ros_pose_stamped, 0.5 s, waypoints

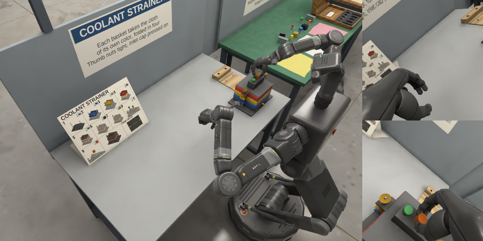R 410 -180 209, 0 7 -100, 99 14 0, 14, tips 15 31 124, 24 58 126, 7 62 125, -10 43 56, -22 41 51. L 397 280 163, -1 -9 -100, -99 17 0, 28, tips 15 -25 124, 24 -68 125, 6 -69 125, -10 -40 66, -22 -39 59. Base. Camera -93 1021 1188, 45 -48 -75, -73 -68 0
right_pose: {position: {x: 0.4100, y: -0.1796, z: 0.2086}, orientation: {x: -0.655, y: -0.755, z: -0.025, w: 0.025}}
right_gripper: {position: 0.0137}
right_thumb: {thumb_x: 0.0148, thumb_y: 0.0312, thumb_z: 0.1242}
right_index: {index_x: 0.0240, index_y: 0.0578, index_z: 0.1255}
right_middle: {middle_x: 0.0065, middle_y: 0.0621, middle_z: 0.1251}
right_ring: {ring_x: -0.0099, ring_y: 0.0428, ring_z: 0.0555}
right_little: {little_x: -0.0217, little_y: 0.0414, little_z: 0.0507}
left_pose: {position: {x: 0.3969, y: 0.2805, z: 0.1628}, orientation: {x: 0.644, y: -0.764, z: 0.030, w: 0.034}}
left_gripper: {position: 0.0280}
left_thumb: {thumb_x: 0.0150, thumb_y: -0.0255, thumb_z: 0.1245}
left_index: {index_x: 0.0238, index_y: -0.0684, index_z: 0.1253}
left_middle: {middle_x: 0.0063, middle_y: -0.0685, middle_z: 0.1253}
left_ring: {ring_x: -0.0099, ring_y: -0.0400, ring_z: 0.0660}
left_little: {little_x: -0.0215, little_y: -0.0391, little_z: 0.0594}
base: {forward: 0.0000, left: 0.0000, turn_left: 0.000}

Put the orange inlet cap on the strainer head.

right_pose: {position: {x: 0.4104, y: -0.1800, z: 0.2018}, orientation: {x: -0.655, y: -0.755, z: -0.025, w: 0.025}}
right_gripper: {position: 0.0003}
right_thumb: {thumb_x: 0.0176, thumb_y: 0.0525, thumb_z: 0.1171}
right_index: {index_x: 0.0215, index_y: 0.0457, index_z: 0.1211}
right_middle: {middle_x: 0.0059, middle_y: 0.0521, middle_z: 0.1209}
right_ring: {ring_x: -0.0100, ring_y: 0.0431, ring_z: 0.0551}
right_little: {little_x: -0.0213, little_y: 0.0414, little_z: 0.0507}
left_pose: {position: {x: 0.3966, y: 0.2804, z: 0.1628}, orientation: {x: 0.644, y: -0.764, z: 0.031, w: 0.035}}
left_gripper: {position: 0.0285}
left_thumb: {thumb_x: 0.0151, thumb_y: -0.0256, thumb_z: 0.1245}
left_index: {index_x: 0.0237, index_y: -0.0677, index_z: 0.1255}
left_middle: {middle_x: 0.0064, middle_y: -0.0678, middle_z: 0.1255}
left_ring: {ring_x: -0.0100, ring_y: -0.0400, ring_z: 0.0662}
left_little: {little_x: -0.0206, little_y: -0.0391, little_z: 0.0588}
